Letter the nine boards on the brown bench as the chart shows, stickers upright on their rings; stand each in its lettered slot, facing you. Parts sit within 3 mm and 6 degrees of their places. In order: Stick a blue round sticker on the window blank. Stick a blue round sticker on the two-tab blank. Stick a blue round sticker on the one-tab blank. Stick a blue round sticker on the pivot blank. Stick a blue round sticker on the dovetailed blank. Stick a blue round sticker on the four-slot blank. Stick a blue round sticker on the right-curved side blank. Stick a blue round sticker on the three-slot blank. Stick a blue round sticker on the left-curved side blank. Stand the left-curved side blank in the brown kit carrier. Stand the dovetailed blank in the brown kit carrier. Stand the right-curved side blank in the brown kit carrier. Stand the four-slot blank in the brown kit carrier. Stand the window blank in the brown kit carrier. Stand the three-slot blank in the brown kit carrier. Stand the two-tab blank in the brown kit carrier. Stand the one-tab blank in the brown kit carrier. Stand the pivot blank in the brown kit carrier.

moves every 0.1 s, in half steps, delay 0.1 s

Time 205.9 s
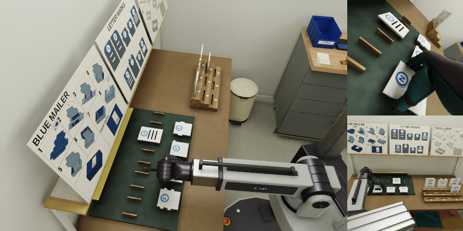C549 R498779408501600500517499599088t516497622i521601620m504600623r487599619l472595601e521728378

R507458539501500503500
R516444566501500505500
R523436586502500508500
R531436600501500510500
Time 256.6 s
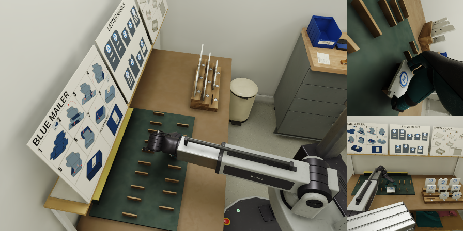C549 R510780440546589492517500599081t515501622i520598621m504595623r488595619l472594602e509732408

R520460533503500514500
R540454562505500519500
R559458585508500526500
R571466595508500528500
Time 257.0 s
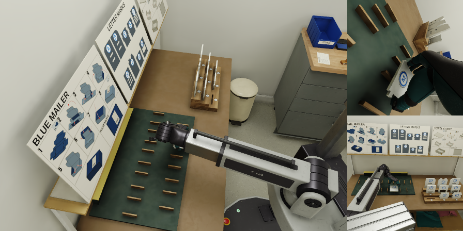C549 R516773450535594494517500599081t515501622i521598621m504595623r488595619l472594602e518725413

R579470597508500528500
R584472597508500528500
R585474596508500528500
R586472594510500530500
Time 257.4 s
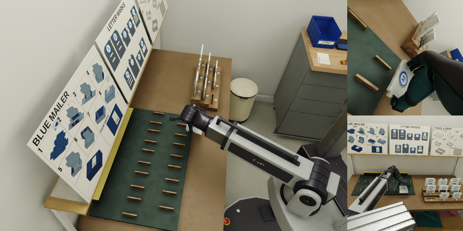C549 R532767471514599498517499598081t515501622i521598621m504595623r488595619l472594602e542718428

R586470594509498531500
R583470595511498532500
R581468598510500534500
R577468600511500537500
